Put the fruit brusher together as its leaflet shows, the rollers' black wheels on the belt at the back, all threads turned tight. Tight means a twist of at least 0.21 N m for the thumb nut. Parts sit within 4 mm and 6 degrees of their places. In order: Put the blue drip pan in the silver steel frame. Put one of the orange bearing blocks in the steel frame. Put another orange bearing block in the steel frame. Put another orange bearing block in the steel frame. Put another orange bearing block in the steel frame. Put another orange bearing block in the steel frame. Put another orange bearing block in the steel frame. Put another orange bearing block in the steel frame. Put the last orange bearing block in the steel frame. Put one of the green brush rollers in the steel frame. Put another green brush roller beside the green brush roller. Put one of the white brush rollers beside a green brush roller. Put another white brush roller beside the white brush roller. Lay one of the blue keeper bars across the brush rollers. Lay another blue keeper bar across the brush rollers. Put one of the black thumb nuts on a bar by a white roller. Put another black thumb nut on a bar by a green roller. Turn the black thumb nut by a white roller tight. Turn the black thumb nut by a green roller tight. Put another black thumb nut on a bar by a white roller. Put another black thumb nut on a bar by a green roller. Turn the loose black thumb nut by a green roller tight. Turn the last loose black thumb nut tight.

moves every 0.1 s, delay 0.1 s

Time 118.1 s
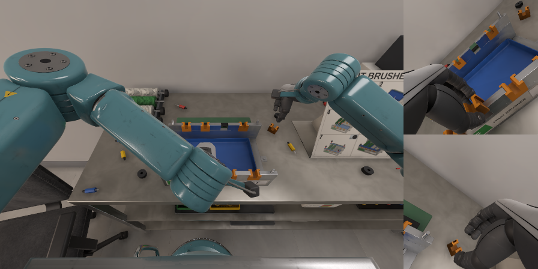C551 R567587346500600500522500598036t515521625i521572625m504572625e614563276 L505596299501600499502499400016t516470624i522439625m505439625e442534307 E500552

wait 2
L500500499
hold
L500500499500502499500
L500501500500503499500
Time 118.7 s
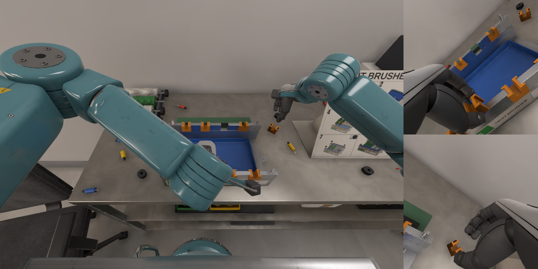C551 R567587346500600500522500598036t515521625i521572625m504572625e614563276 L505595299501600499502499400016t516470624i522439625m505439625e442532307 E500552

L499503500
L500505500
L500506500
L500506500
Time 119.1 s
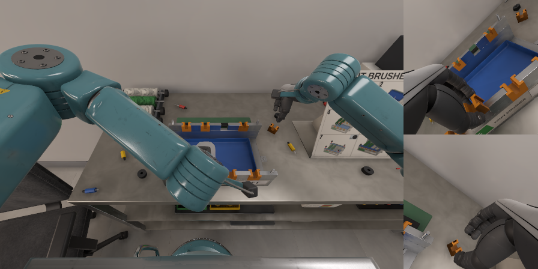C551 R567587346500600500522500598036t515521625i521572625m504572625e614563276 L505596299502600499499499400016t516470624i522439625m505439625e441532307 E500552

L500506500
L500505500
L500505500
L500506500m500506498
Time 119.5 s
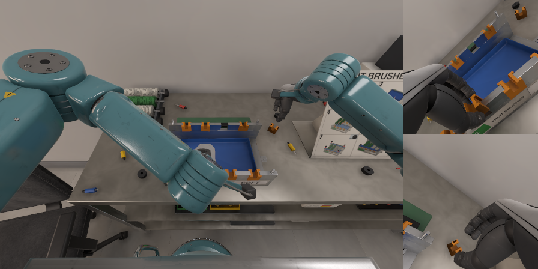C551 R567587346500600500522500598036t515521625i521572625m504572625e614563276 L505599299502600499499499400016t516470624i522439625m505439625e441534307 E500552

L500506500
L500506500
L500506500
L500505500
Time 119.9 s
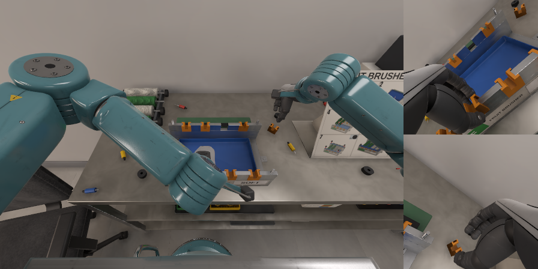C551 R567587346500600500522500598036t515521625i521572625m504572625e614563276 L505602299502600499499499400016t516470624i522439625m505439625e441536307 E500552

L500503500
hold
hold
hold
L500492500
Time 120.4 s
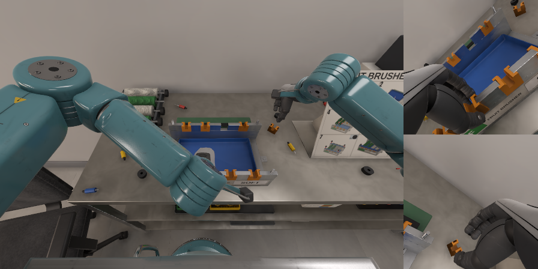C551 R567587346500600500522500598036t515521625i521572625m504572625e614563276 L505603299502600499499499400016t516470624i522439625m505439625e441537307 E500552

L500483500e498486501
L500479500
L500481500
L500488500
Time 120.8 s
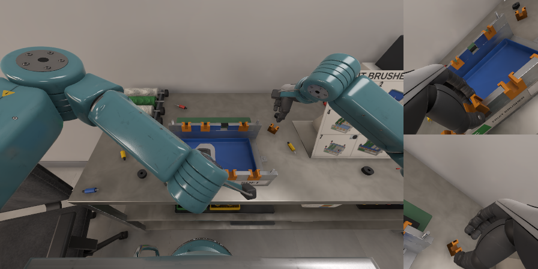C551 R567587346500600500522500598036t515521625i521572625m504572625e614563276 L505597299502600499499499400016t516470624i522439625m504439625e441532307 E500552

hold
hold
hold
L500501501
L500502501
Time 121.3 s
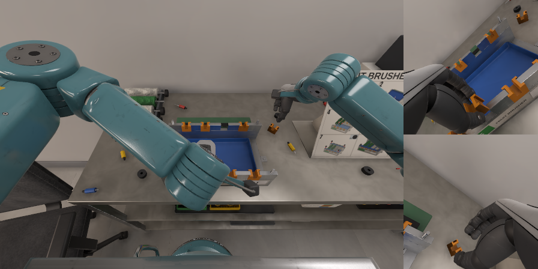C551 R567587346500600500522500598036t515521625i521572625m504572625e614563276 L505594299502600499499499400016t516470624i522439625m504439625e440531307 E500552

L500503501500500501500
L500504501
L500504500
L500505500
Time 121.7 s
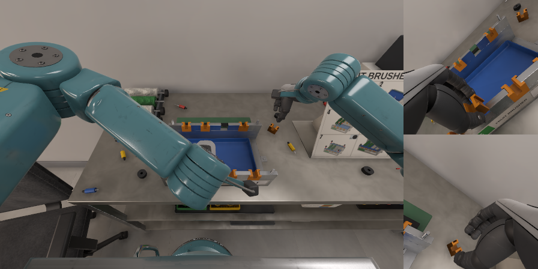C551 R567587346500600500522500598036t515521625i521572625m504572625e614563276 L505596299501600499499499400016t516470624i522439625m505439625e441531307 E500552

L500505500
L500506500
L500507501
L500506501
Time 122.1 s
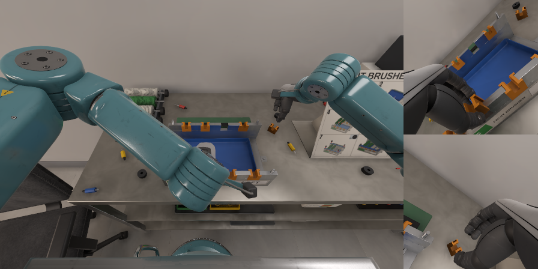C551 R567587346500600500522500598036t515521625i521572625m504572625e614563277 L505598299501600499499499400016t516470624i522439625m505439625e441533307 E500552

L500505501500500500500
L500506501
L500506501
L500506501
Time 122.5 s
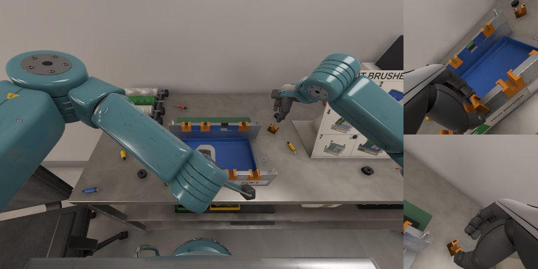C551 R567587346500600500522500598036t515521625i521572625m504572625e614563276 L505600299501600499499499400016t516471624i522440625m505439625e441535307 E500552

L500506501
L500506501
L500505501
L500505501
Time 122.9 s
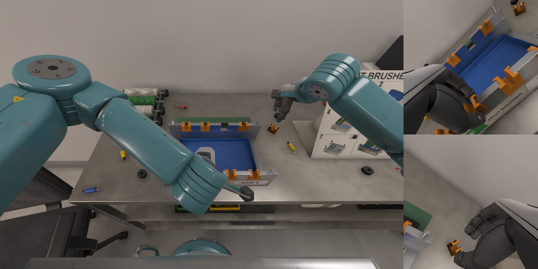C551 R567587346500600500522500598036t515521625i521572625m504572625e614563277 L505603299501600499499499400016t516471624i522440625m505439625e441536307 E500552

L500505501
hold
L500500500
hold
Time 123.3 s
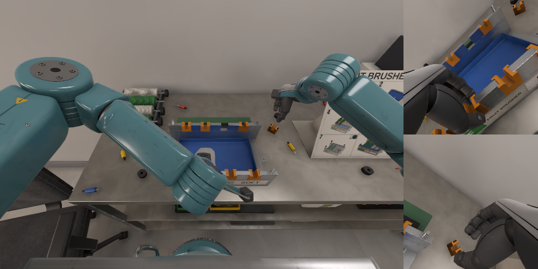C551 R567587346500600500522500598036t515521625i521572625m504572625e614563277 L505604299501600499499499400016t516471624i522440625m505439625e442537307 E500552

Lt501481494i499510497m500505499
hold
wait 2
L499494501
L498487501
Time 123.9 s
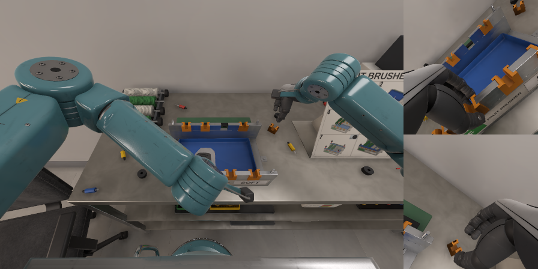C551 R567587346500600500522500598036t515521625i521572625m504572625e614563276 L505603299501600499499499400016t516471624i521439625m504439626e442537307 E500552

L499483501
L499484501
L499490501
hold
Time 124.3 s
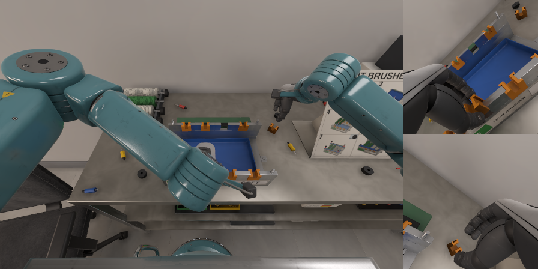C551 R567587346500600500522500598036t515521625i521572625m504572625e614563276 L504597299501600499499499400016t516471624i521440625m504439626e440534307 E500552

hold
hold
L500498501500501501500
L500497501501500503500
L501497500501500505500
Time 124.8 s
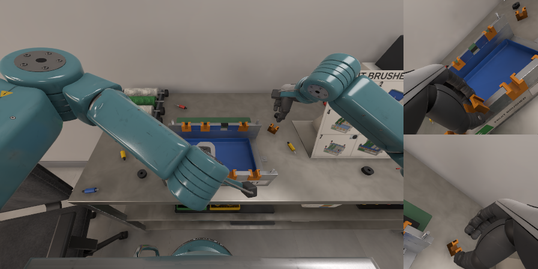C551 R567587346500600500522500598036t515521625i521572625m504572625e614563276 L504597299500600499499499400016t516471624i521439625m504439626e440533307 E500552

L501497500501500505500
L501498500501500503500
L501502500
L500505500
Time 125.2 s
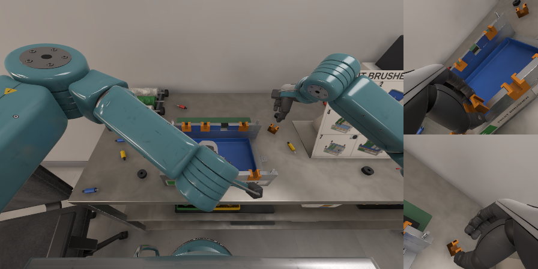C551 R567587346500600500522500598036t515521625i521572625m504572625e614563276 L504596299494600501499500400016t516470624i521439625m504439626e444532307 E500552

L500506500
L500500500i499511496m500506496
hold
hold
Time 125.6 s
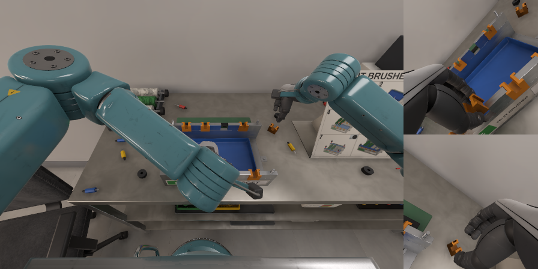C551 R567587346500600500522500598036t515521625i521572625m504572625e614563277 L505596299494600501499500400016t515470624i521439626m504438626e444532307 E500552

hold
hold
hold
L500498500
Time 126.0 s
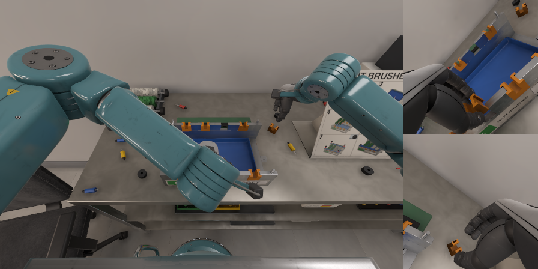C551 R567587346500600500522500598036t515521625i521572625m504572625e614563276 L505596299494600501499500400016t515470624i521439625m504438625e444532307 E500552

L501496499501500501500
hold
hold
hold
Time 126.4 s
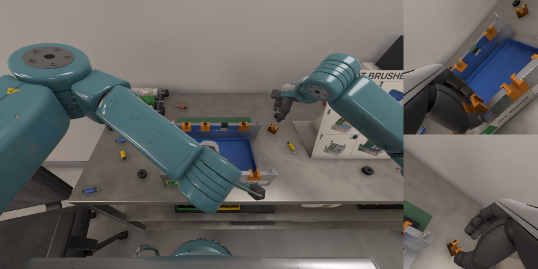C551 R567587346500600500522500598036t515521625i521572625m504572625e614563276 L505595299493600501499501400016t515470624i521439625m504438625e445532307 E500552

hold
L500500500500500499500
L499500500500500498500
L499500500500500498500
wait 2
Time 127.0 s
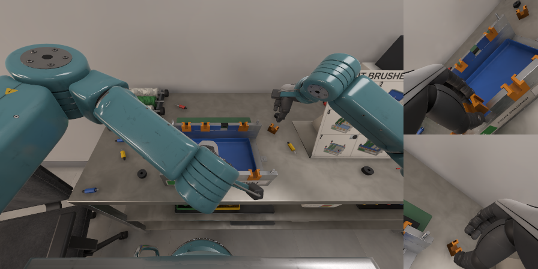C551 R567587346500600500522500598036t515521625i521572625m504572625e614563276 L505595299495600501499501400016t515470624i521439625m504438625e444532307 E500552

R504507503500505500500
R507516507500511500500
R511525512500517500500
R514531515500521500500
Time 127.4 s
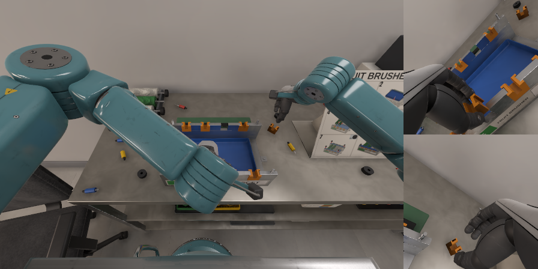C551 R568590347500600500530500596036t515521625i521572625m504572625e613564277 L505595299496600501499501400016t515470624i521439625m504438625e444532307 E500552

R515533516500523500500
R514532514500522500500
R511525512501517500500
R508517508501512500500
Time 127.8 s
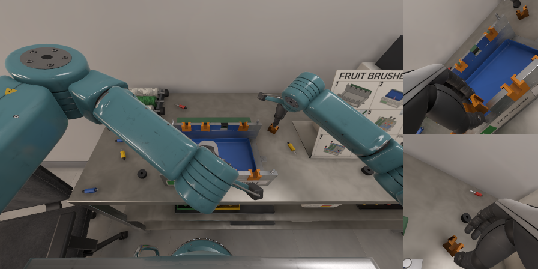C551 R574603353500600499558501581036t515521625i521572625m504572625e607570279 L505595299496600501499501400016t515470624i521439625m504438625e444532307 E500552

R504509504
hold
R500500500500500499500
hold
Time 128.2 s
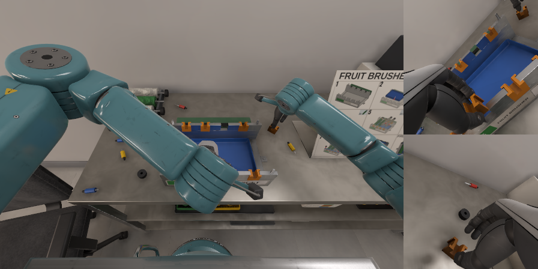C551 R576608356500600500567500574036t515521625i521572625m504572625e604572279 L505595299496600501499501400016t515470624i521439625m504438625e444532307 E500552

hold
R500510500
R500520499
R500524499
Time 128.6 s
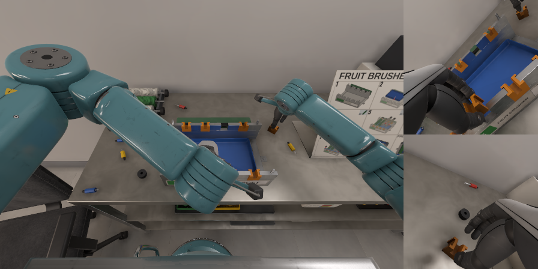C551 R577608356500600500567500574036t515521625i521572625m504572625e604573279 L505595299496600501499501400016t515470624i521439625m504438625e444532307 E500552

R500521499t500504500i500497500m500498500
R500513500t500506500i500495500m500496500
Rt500506500i500495500m500496500
Rt500505500i500495500m500496500
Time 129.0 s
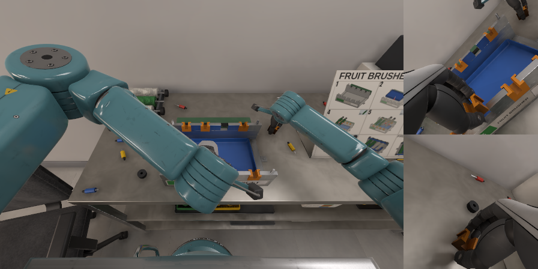C551 R577618355500600500567500574033t515523625i521571625m504571625e603576277 L505595299496600501499501400016t515470624i521439625m504438625e444532307 E500552

Rt500505500i500495500m500496500
Rt500505500i500495500m500496500
Rt500504500i500495500m500495500
Rt500499500i500500499m500495500
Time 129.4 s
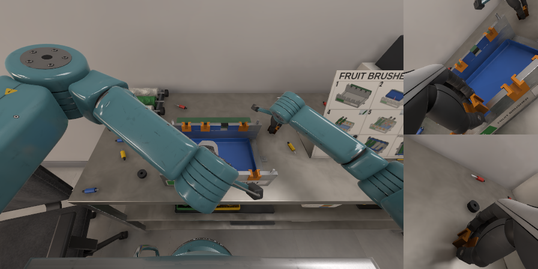C551 R577618356500600500567500574020t515530625i521564626m504565625e603576277 L505595299496600501499501400016t515470624i521439625m504438625e444532307 E500552

Rt500505499i500497499m501500500
Rt501513496i499493498m501499499
Rt502520494i499489497m500497498
Rt502519493i499488496m500495497
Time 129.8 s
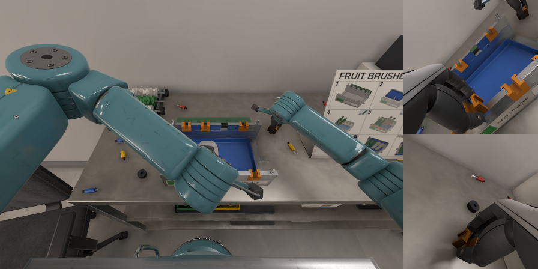C551 R577618356500600500567500574018t515531625i521563625m504564625e603576277 L505595299496600501499501400016t515470624i521439625m504438625e444532307 E500552

R500498500t502518494i500487496m500494498
R500487500m500494498e504493503
R499474500e505488506
R497460499500499500500
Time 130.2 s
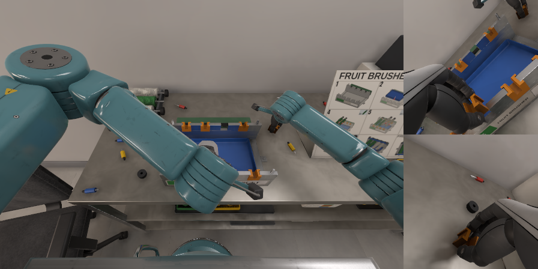C551 R577617355500600500567500574016t515532624i521563625m504564625e603575278 L505595299496600501499501400016t515470624i521439625m504438625e444532307 E500552

R492450498500497500500
R481449497500493500500
R469455495499488500500
R457467492499483500500 Lt503483495i500512496m500506498
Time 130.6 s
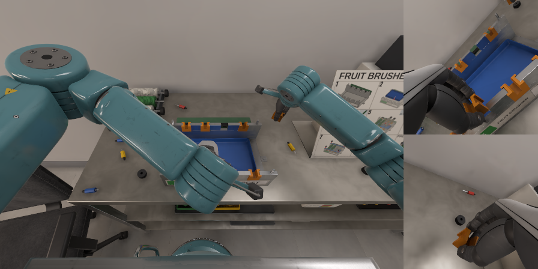C551 R572597355500600501563499578016t515532624i522563625m504564625e604568282 L505595299496600501499501400016t515470624i521439625m504438625e444532307 E500552

R449478490500480500500e485494515
R445485490500479500500e482495514
R444488490500478500500e478497514
R443489489499478501500e476498514
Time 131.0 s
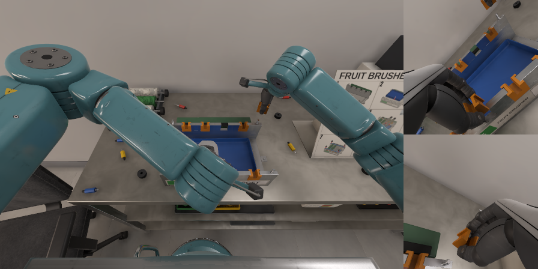C551 R552585351501600500539499592016t515532624i522563625m504564625e597565289 L505595299496600501499501400016t516470624i522439626m504438625e444532307 E500552

R445493489499478501500e475499513
R452508491500481500500e480505507 L500500500
R462525493500485500500
R478530496500492501500
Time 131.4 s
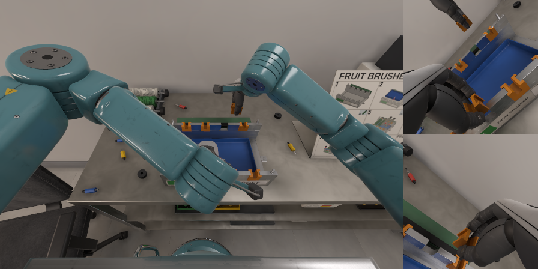C551 R528584347501600500508500600016t515532624i522563625m504564625e587565294 L505595299496600501499501400016t516470624i522439626m504438625e444532307 E500552

R492526499500497501500
R499515500
hold
R500500500
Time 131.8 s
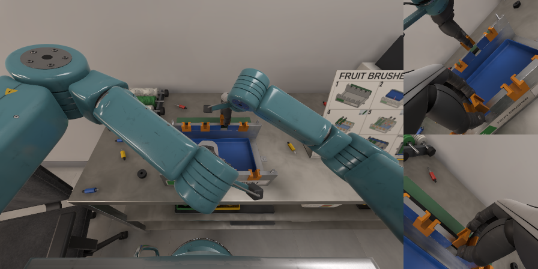C551 R522594346500600500500500600016t515532624i522563625m504564625e585570292 L505595299496600501499501400016t516470624i522439626m504438625e444532307 E500552

R500500500
hold
R501501500501500501500
R501501500502501501500
R501501500503502501500
